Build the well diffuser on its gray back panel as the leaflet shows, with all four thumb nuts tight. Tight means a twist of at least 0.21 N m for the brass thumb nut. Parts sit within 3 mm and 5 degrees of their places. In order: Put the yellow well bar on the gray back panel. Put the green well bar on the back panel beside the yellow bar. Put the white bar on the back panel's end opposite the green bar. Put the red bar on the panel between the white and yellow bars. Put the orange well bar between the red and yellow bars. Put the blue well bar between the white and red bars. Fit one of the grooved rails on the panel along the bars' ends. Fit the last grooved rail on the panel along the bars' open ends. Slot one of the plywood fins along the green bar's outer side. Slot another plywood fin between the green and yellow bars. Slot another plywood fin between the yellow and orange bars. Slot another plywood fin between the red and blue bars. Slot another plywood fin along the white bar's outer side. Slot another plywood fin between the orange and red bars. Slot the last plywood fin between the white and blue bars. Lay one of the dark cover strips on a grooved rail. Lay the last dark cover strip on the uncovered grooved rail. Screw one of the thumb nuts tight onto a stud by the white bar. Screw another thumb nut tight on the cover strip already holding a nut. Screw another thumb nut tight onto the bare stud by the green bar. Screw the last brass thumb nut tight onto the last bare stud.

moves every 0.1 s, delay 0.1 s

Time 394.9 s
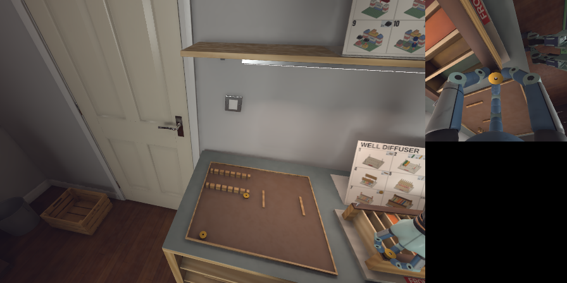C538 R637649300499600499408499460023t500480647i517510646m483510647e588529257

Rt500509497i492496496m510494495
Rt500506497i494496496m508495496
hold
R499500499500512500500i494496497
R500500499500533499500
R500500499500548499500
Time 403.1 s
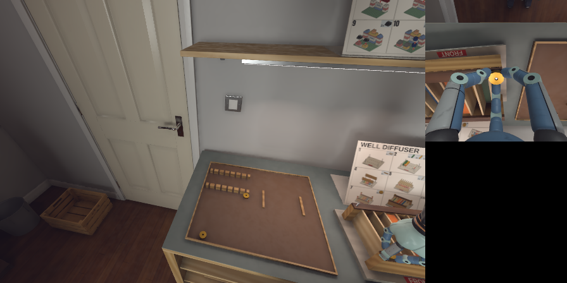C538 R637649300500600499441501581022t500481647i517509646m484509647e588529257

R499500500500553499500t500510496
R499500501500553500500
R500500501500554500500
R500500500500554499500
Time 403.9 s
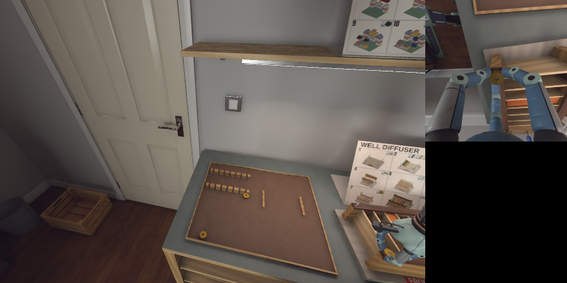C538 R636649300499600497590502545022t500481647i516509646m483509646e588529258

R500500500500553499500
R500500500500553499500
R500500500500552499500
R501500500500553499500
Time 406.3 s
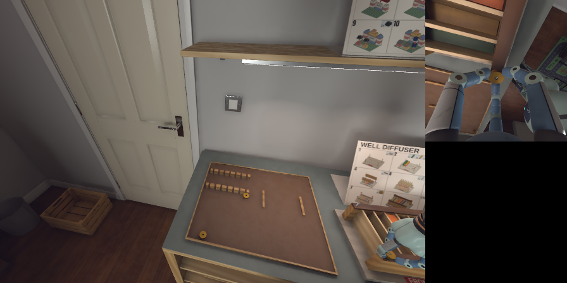C538 R637649301499600499486499401030t500477647i520511646m480511647e588529257

R500500500500446501500i503502500m497503500
R500501500500447501500m498501500
R500501500500447500500
R500500500500447500500
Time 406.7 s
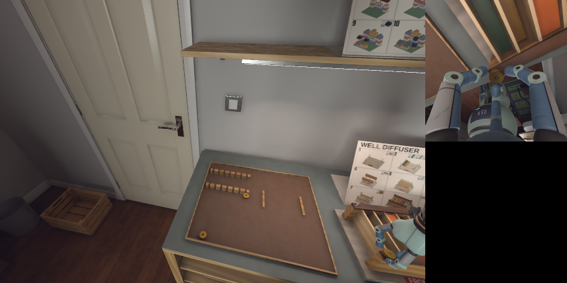C538 R637649301499600498554499416036t500474647i523513646m477513647e588529258

R500500500500447501500
R500500500500447501500
R500500500500448501500
R500500500500448501500
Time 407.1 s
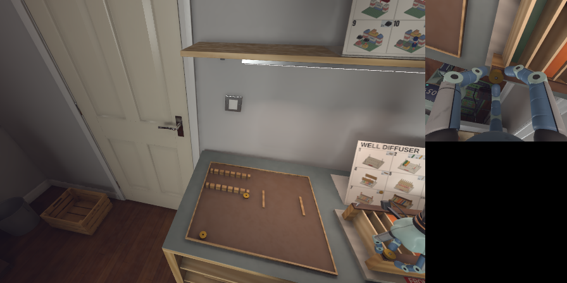C538 R637649300499600498600501491036t500474647i523513646m477513647e588529258

R500500500500447501500
R500500500500446501500
R500500500500447501500
R500500500500446501500
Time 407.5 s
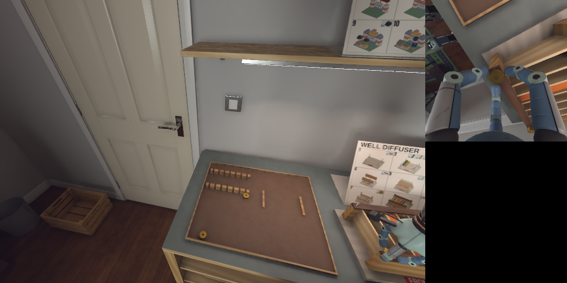C538 R637649300499600497575502567036t500474647i523513646m477513647e588529258

R500500500500446500500
R500500500500446500500
R500500500500447501500
R500500500500448501500
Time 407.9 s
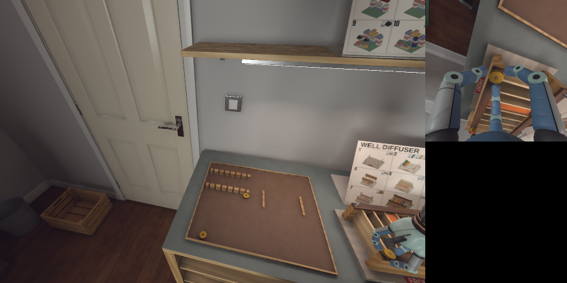C538 R637649300500600498512502599036t500474647i523513646m477513647e588529258

R500500500500448501500
R500500500500447501500
R500500500500447500500
R500500500500446500500
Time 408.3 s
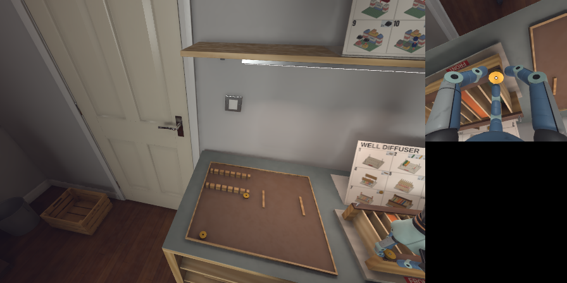C538 R637649300501600499429501570036t500474647i523513646m477513647e588529257

R500500500500447501500
R500500500500447501500
R500500500500447500500
R500500500500446500500
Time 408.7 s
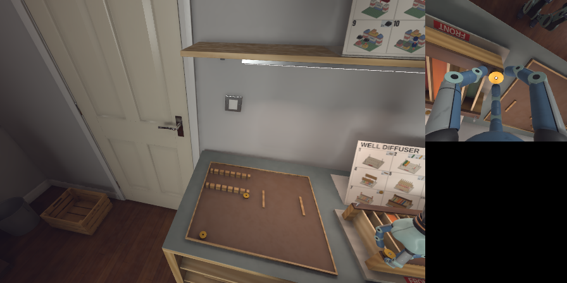C538 R637649300500600499400500496036t500474647i523513646m477513647e588528257

R500500500500451501500
R500500500500469501500
hold
hold
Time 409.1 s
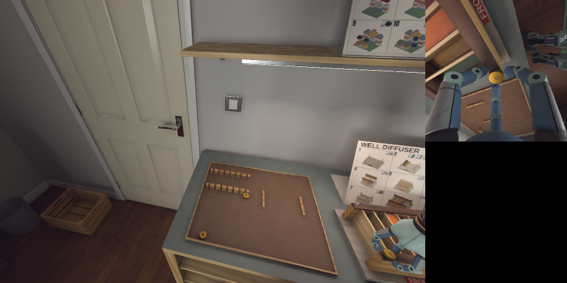C538 R637649301499600499409499460036t500474647i523513646m477513647e588529257

hold
R500501500t500506500i491495500m505498500
R500502500
Rt500506500i496498500m505498500
R500501500500503500500t500506500m505497500
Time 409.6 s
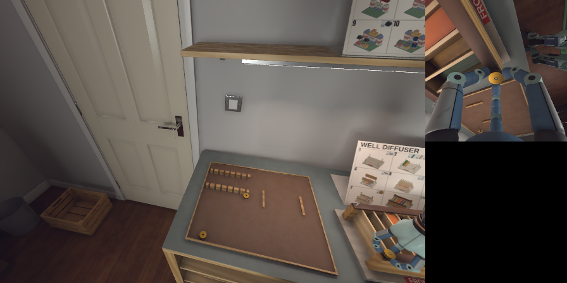C538 R636649300499600499408499460025t500479647i517510647m481511647e588529257

R500500500500522499500t500503500m505497500
R500500500500543499500t500503498i494496498m504497498
R499500499500552500500t500506496i489494495m508495495
R500501499500554500500t500509495i486492494m510493493
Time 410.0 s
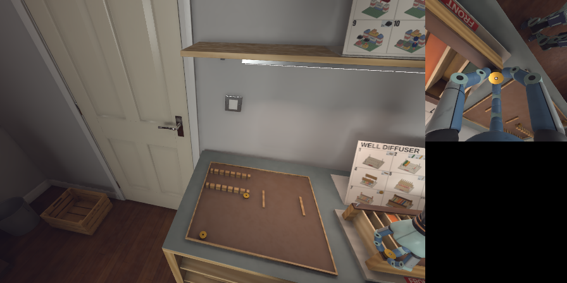C538 R636650300500600499403500523023t500480647i516509646m483510647e588529257

R500500500500553499500i488494495
R500500500500553499500i490493495m510494495
R500500500500553499500
R500499500500554499500
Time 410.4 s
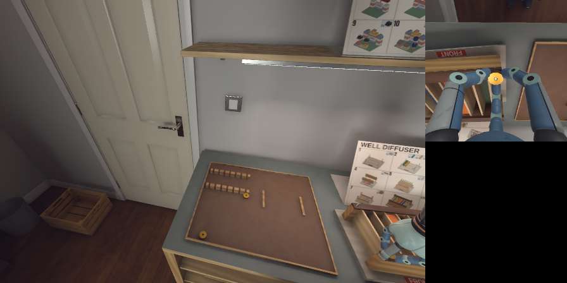C538 R636650300501600499441501581022t500481646i515509646m483510646e588529258

R500500499500554500500
R500500499500553500500
R500500499500553499500
R500500499500554499500
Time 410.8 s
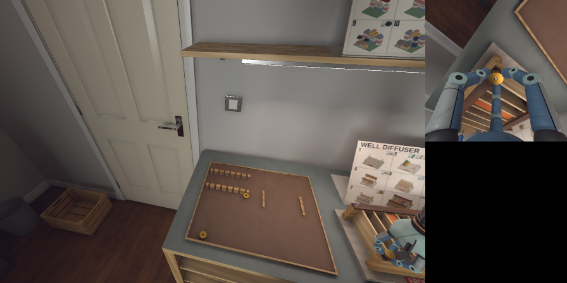C538 R637650300500600498519502598022t500481646i516509646m483510646e588529258

R500500499500553500500
R500500499500553500500
R499500499500553499500
R499500500500554499500
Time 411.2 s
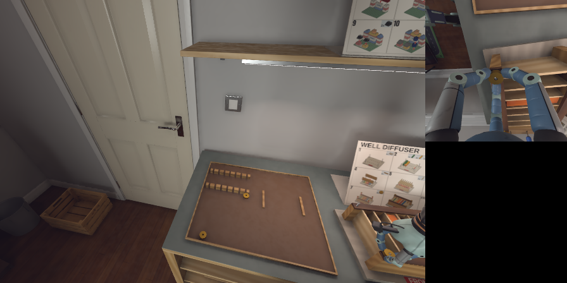C538 R637650300500600498584501554022t500481646i516509646m484511646e588529258

R499500500500553500500
R499500499500553500500
R499500500500553500500
R499500500500553500500
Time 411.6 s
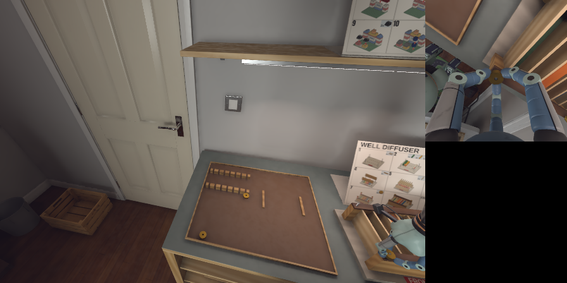C538 R636650300499600498597501476022t500481646i516509646m484511646e589529258

R499500500499554499500t500508497m509492495
R499500500499553499500
R499500500500553500500
R500500500500553500500
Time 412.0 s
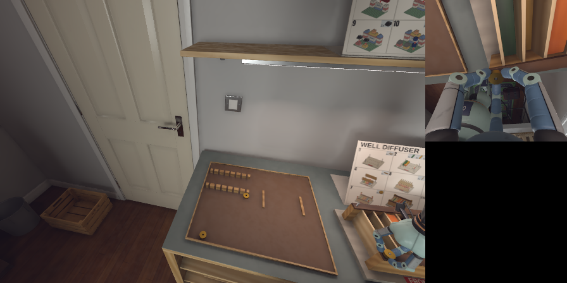C538 R636650300498600499539500408022t500481646i516509646m484510646e589529258

R500500500500553499500
R499500500500553499500
R499500500500552499500
R500500500500549500500
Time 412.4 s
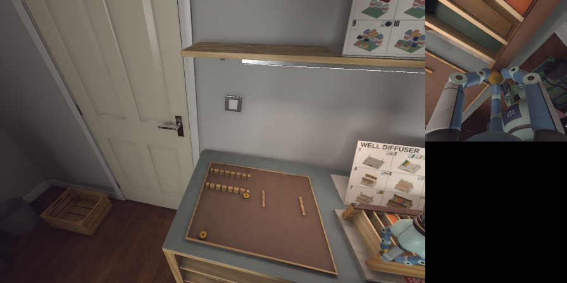C538 R636650300499600499470499405022t500481646i516509646m484510646e588529258

R500500500500531500500
R500500500500511500500
Rt500507497i490495496m508495496
Rt500506498i492496497m506496497
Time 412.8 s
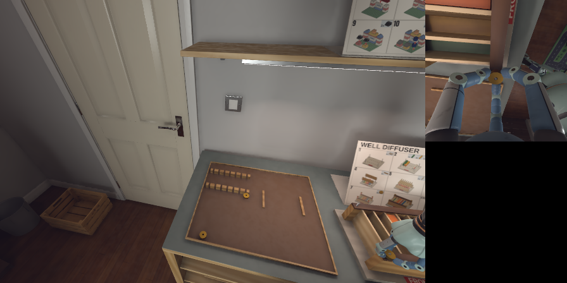C538 R636650300499600500445499417022t500480647i516509646m483510646e588529257

Rt500505498i494497498m504497498
R500499500t500502499i498499499m502499499
R500498500500496500500t500499500i501500500m499500500
R500498500500477500500t500497500i503501500m497501500
R500498500500457500500t500495500i504502500m496502500
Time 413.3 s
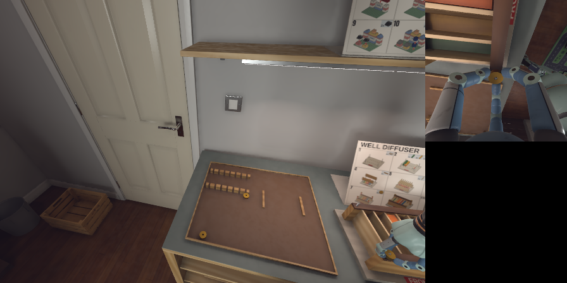C538 R636649300499600500467499406027t500478647i518511647m481510646e588529257

R500499500500449501500t500495500i506503500m496503500
R500500500500448501500m497502500
R500501500500446501500i503502500
R500500500500446500500
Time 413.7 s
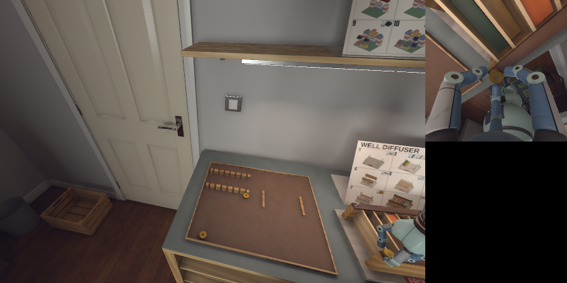C538 R636649300498600499545500411036t500474647i523513647m478513646e588529258

R500500500500447500500
R500500500500447501500i499500500
R500500500500447501500
R500500500500447501500
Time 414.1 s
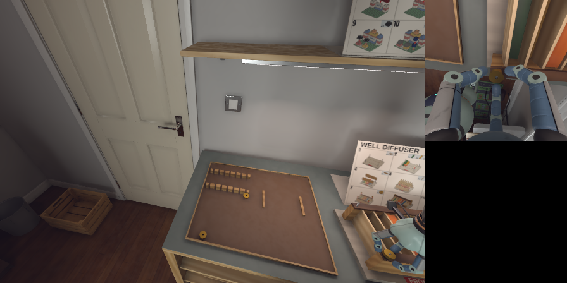C538 R636649300499600498592500462036t500474647i523513647m478513646e588529258

R500500500500446501500
R500500500500447501500
R500500500500447501500
R500500501500447500500
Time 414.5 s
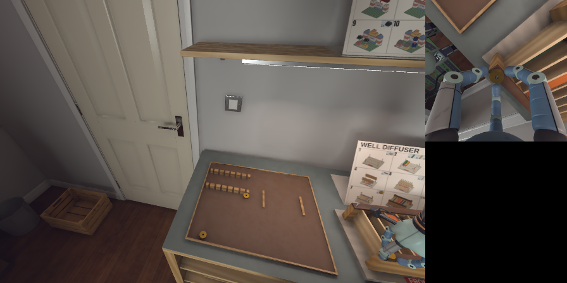C538 R636649300499600498586502550036t500474647i522513647m478513646e588529258

R500500501500446500500
R500500500500447501500
R500500499500446501500
R500500500500447501500
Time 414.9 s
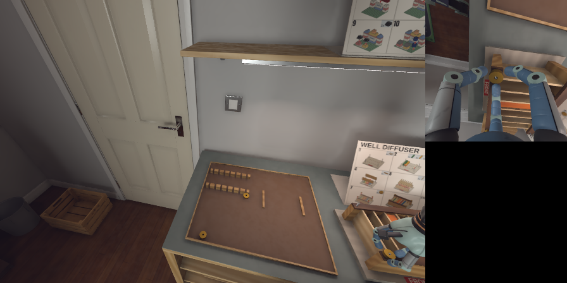C538 R637649300500600498522502597036t500474647i522513647m478513646e588529258

R500500500500448501500
R500500500500446500500
R500500500500447500500
R499500500500447501500
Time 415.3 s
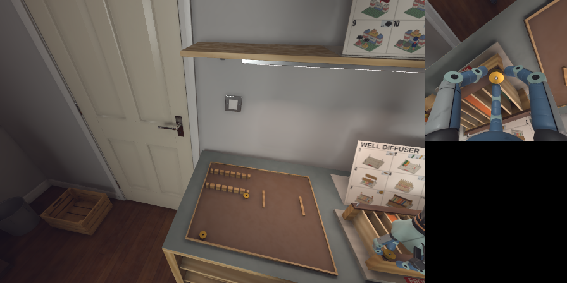C538 R637649300501600499453501588036t500474647i522513647m478513646e588529257

R500500500500447501500
R500500500500446500500
R500500500500446500500
R500500500500447501500
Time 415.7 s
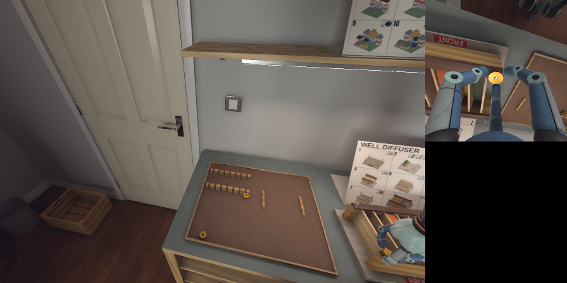C538 R636649300500600499403500526036t500474647i522513647m478513646e588528257

R500500500500448501500
R500500500500451500500
R500500500500469500500
hold
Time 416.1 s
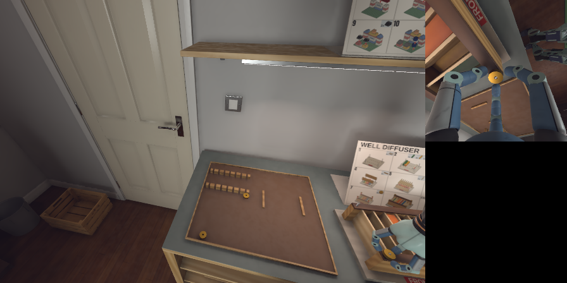C538 R636649300500600499409499459036t500474647i522513647m478513646e588529257

hold
hold
R501501500t500513500i490494500m510494500
R501502500
Rt500504499i497498499m503498499
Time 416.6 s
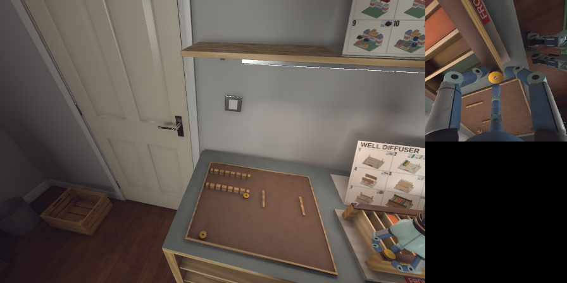C538 R637649300500600499408499460027t500479647i519511647m481511647e588529257

R500501500500503500500t500504497i493495496m507496496
R500502500500522500500t500511493i485490490m514491491
R500501500500542500500t500517491i479488487m520488488
R500500500500550499500t500516492
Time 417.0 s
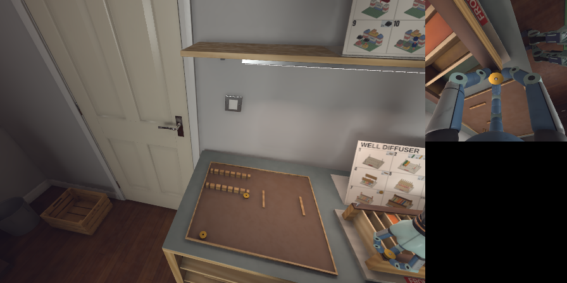C538 R637650300500600499402499482022t500482646i517509646m484510646e588529258

R500499500500551499500
R500499500500551499500t500515493i481489489m517487489
R500499500500551500500
R500499500500552500500
